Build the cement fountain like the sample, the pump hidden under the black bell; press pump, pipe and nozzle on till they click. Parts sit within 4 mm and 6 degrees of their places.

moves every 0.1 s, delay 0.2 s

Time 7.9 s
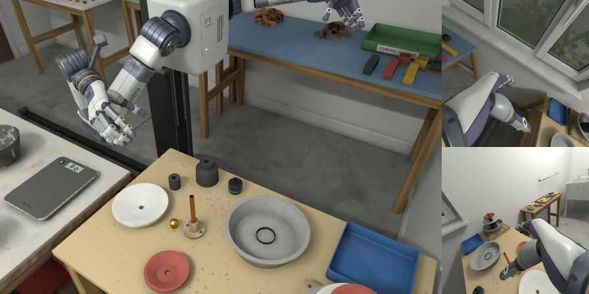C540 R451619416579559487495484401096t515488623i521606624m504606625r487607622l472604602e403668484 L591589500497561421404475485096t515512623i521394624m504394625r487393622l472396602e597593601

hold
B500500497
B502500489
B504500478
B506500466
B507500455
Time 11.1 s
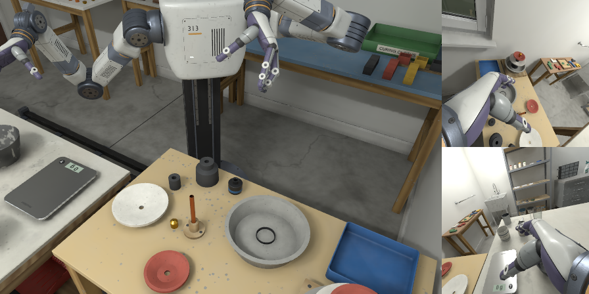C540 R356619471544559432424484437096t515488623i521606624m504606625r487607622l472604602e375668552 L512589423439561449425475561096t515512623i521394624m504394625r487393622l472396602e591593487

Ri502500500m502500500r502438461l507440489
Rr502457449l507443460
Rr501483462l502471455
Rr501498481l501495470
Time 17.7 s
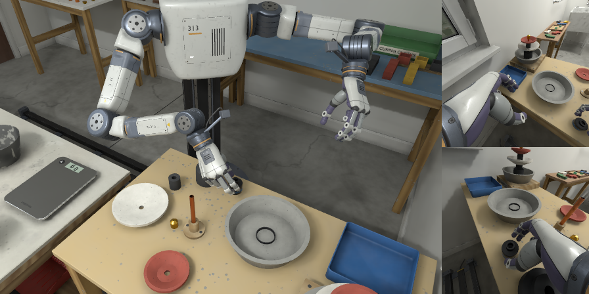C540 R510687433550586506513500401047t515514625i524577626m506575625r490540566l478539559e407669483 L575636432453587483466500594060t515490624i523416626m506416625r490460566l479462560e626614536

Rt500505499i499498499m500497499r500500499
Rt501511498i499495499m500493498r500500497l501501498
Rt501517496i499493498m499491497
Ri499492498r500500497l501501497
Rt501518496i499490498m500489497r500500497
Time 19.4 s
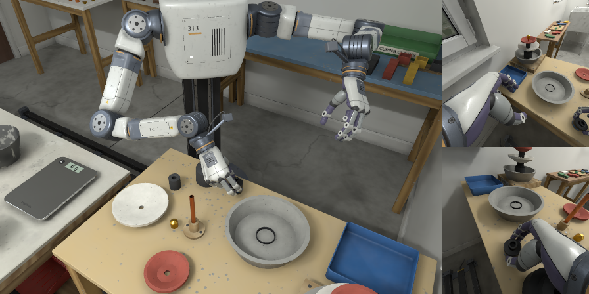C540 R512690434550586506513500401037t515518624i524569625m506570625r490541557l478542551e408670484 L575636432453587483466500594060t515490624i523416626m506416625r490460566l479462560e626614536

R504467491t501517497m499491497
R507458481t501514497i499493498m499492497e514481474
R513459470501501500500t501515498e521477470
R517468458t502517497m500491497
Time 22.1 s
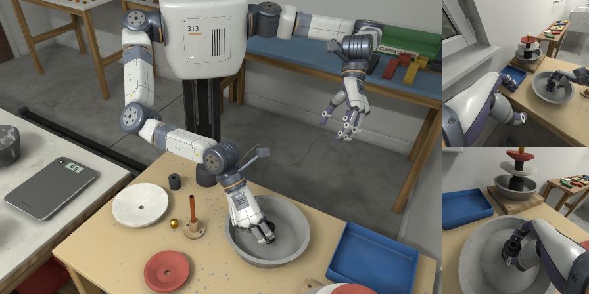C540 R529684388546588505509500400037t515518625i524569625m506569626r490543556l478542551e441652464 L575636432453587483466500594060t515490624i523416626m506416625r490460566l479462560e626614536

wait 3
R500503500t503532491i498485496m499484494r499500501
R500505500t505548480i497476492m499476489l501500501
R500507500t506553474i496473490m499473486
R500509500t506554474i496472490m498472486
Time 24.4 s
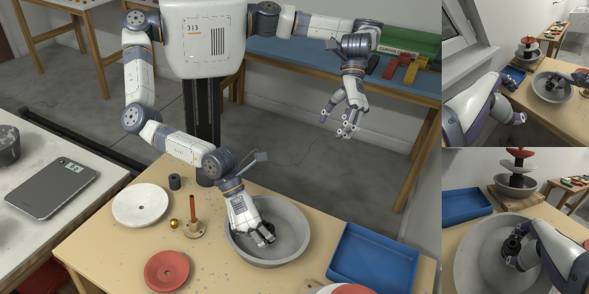C540 R529688387548588503510498400037t518515624i529568625m508567623r490543556l478542551e442653465 L574635433453587482466501594060t515490624i523416626m506416625r490460566l479462560e626614536

R500517502t498491499i498516500m500523505r501497503l501497503
R500516502t498493500i497512500m499526506r500498506l501498505
R499513500t498498500i496506500m499529506r500499504
R494505498t499502500i497501500m498530506l500500502
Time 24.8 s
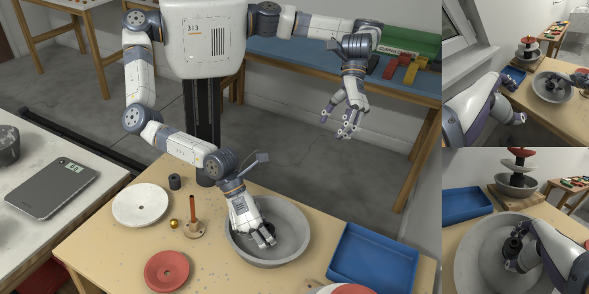C540 R530689388547588503509498400056t516506624i527583625m507571619r490540559l479539554e442654465 L574635433453587482466501594060t515490624i523416626m506416625r490460566l479462560e626614536

R489493497m497519503r500500502l500500502
R482481499501499503500t500502500r500500502
R478469502500497505500i499500500m498500501r500500502
R473460505499495509500m501489500r500500502l501500502
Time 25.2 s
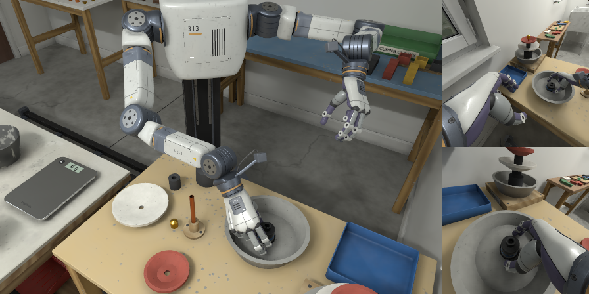C540 R527688388546589504509500400068t515508624i524584625m505598626r490540562l478539557e440654465 L575636432453587483466500594060t515490624i523416626m506416625r490460566l479462560e626614536

R467458506498494512500m502487499r500500502e474477487
R464460507497493514500m501489499r500500502
R459464508497493515500l500500501
R456469510498492516500m500498500
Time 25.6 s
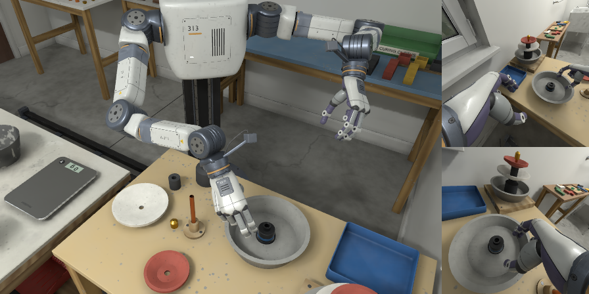C540 R515673390534594504516499401062t515509624i524584625m506588626r490540565l479539559e432649462 L575636432453587483466500594060t515490624i523416626m506416625r490460566l479462560e626614536

R453473511498492516500
R452476511497492515500
R452480510497493514500
R461484508498494512500
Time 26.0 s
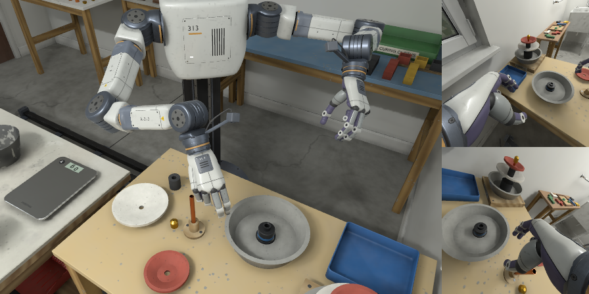C540 R497661394513599503526500403060t515509624i524584625m506584625r490540566l479539559e420641459 L575636432453587483466500594060t515490624i523416626m506416625r490460566l479462560e626614536

R471488506499496509500
R485494504500497505500
R494498501500499502500
hold
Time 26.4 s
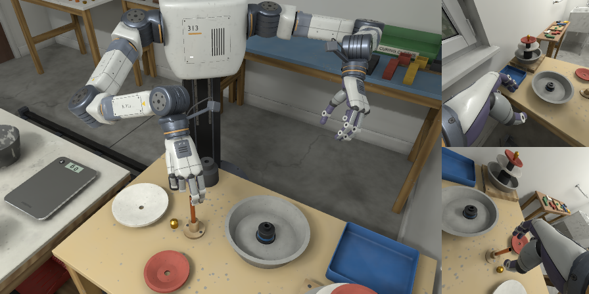C540 R482655397499600501532501405060t515509624i524584625m506584625r490540566l479539559e409636460 L575636432453587483466500594060t515490624i523416626m506416625r490460566l479462560e626614536

hold
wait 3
R501513499t500506501i500495501m500495500
R502527499500499499500e496510505
R503538499500499498500t500505500i500495500m500495500
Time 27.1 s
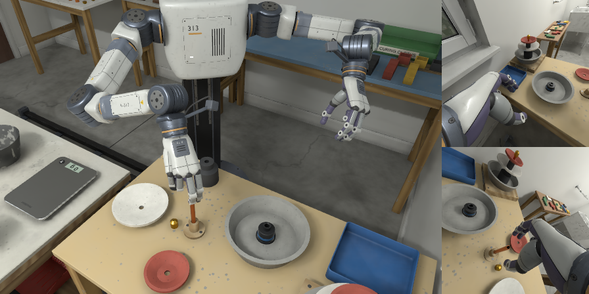C540 R482655397498600501533501406060t515509624i524584625m506584625r490540566l479539559e408636460 L575636432453587483466500594060t515490624i523416626m506416625r490460566l479462560e626614536

R502538498499499498500t500504500i500495500m500495500
R502538499t500503500i500495500m500495500
R501535500t500504500i500495500m500495500
R500530501t500504500i500494500m500495500
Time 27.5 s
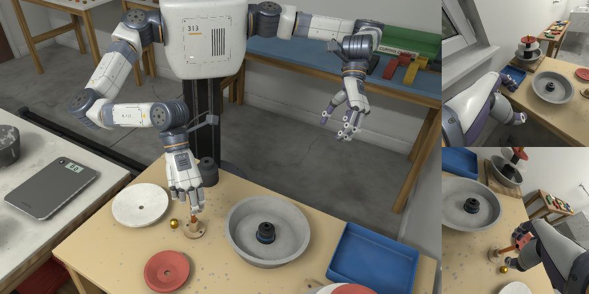C540 R483667396500600501534501406048t515515624i523578626m506578625r490540566l479539559e407641462 L575636432453587483466500594060t515490624i523416626m506416625r490460566l479462560e626614536

R500525500t500504500i500494500m500495500
R500516500t500504500i500494500m500495500
Rt500505500i500494500m500495500
R500500500t499505500i500494500m500495500
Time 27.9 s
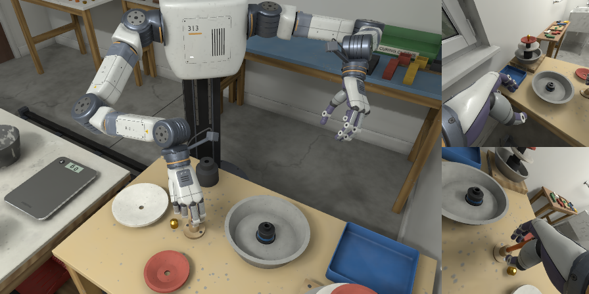C540 R483679396500600500534500406037t515520625i523571626m506572625r490540566l479539559e406646465 L575636432453587483466500594060t515490624i523416626m506416625r490460566l479462560e626614536

Rt499505500i500494500m500495500
Rt500505500i500493500m500495500
Rt500506500i500493500m500495500
Rt500506500i500493500m500495500
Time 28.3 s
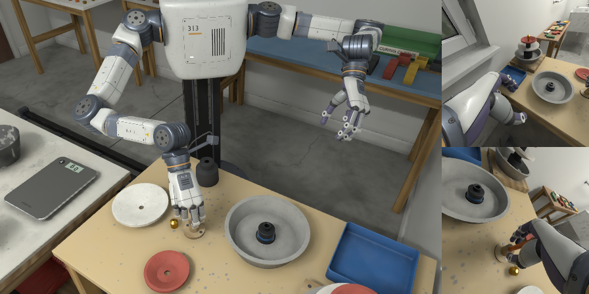C540 R483681396500600500534500406024t515525625i524563626m506565626r490540566l479539559e407647466 L575636432453587483466500594060t515490624i523416626m506416625r490460566l479462560e626614536

Rt500505500i500493500m500495500
Rt500506500i500493500m500494500
Rt500506500m500494500
Rt500506499m500494499
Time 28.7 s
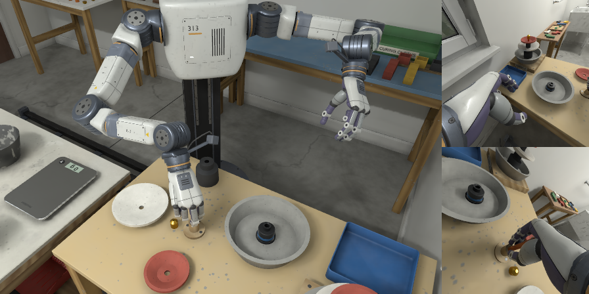C540 R483681396500600500534500406010t515532625i524555626m506559626r490540566l479539559e406647466 L575636432453587483466500594060t515490624i523416626m506416625r490460566l479462560e626614536

Rt500505498i499497498m500498498
Rt501510496i499494498m500496497r500500498l500501498
Rt501515494i498493497m500493496r500500497l501500497
Rl501501497
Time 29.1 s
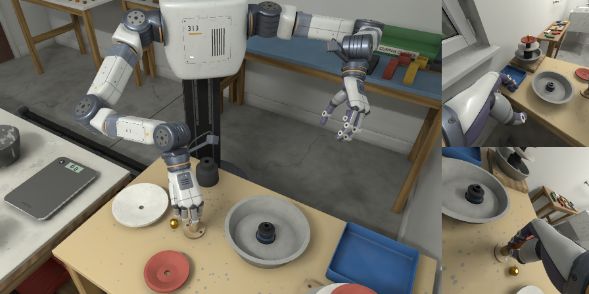C540 R483681396500600500534500406004t515535625i524550626m506556626r490540566l479539559e406647466 L575636432453587483466500594060t515490624i523416626m506416625r490460566l479462560e626614536

Rt500509497i499498499m500493497r500500497l501501497
Rm499493497r500500497
Rl500500498
Rr500500497l500500498
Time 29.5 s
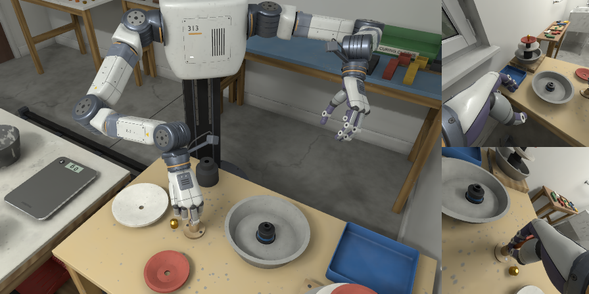C540 R483681396500600500534500406001t516537624i523548624m507557626r490540562l479540556e406647466 L575636432453587483466500594060t515490624i523416626m506416625r490460566l479462560e626614536

R500493500
R500481500r500501497l500501498
R501467499
R504458499
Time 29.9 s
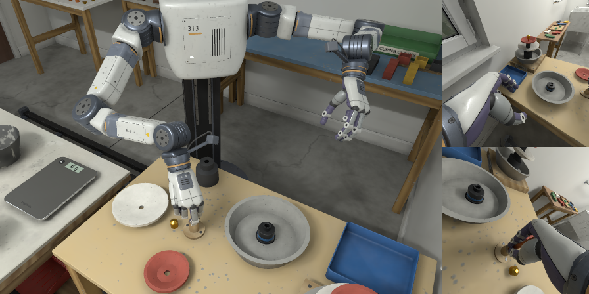C540 R483680396500600500534500406001t516536624i523548625m506556626r490540559l479540553e406647466 L575636432453587483466500594060t515490624i523416626m506416625r490460566l479462560e626614536

R517460497500499500500r500501499l500501499e515478485
R536473495500497500500
R552487493501496500500
R558495491500495500500i500499500r499501499
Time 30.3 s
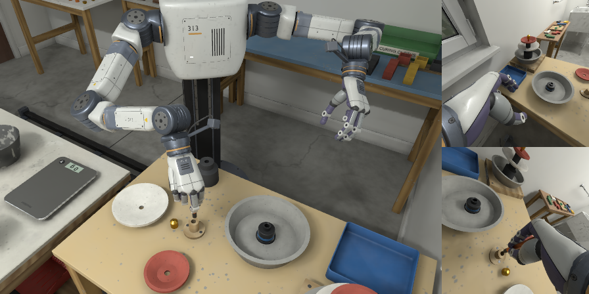C540 R485666396500600500535499406001t516536624i523548625m506556626r490541557l478541552e409641462 L574636432453587483466500594060t515490624i523416626m506416625r490460566l479462560e626614536

R560497491500495500500
R559498491500495500500t499510497i499498499m500492496
R557497492500496500500t499512497i499497499m500491496
R555498492499496500500t500513496i499496499
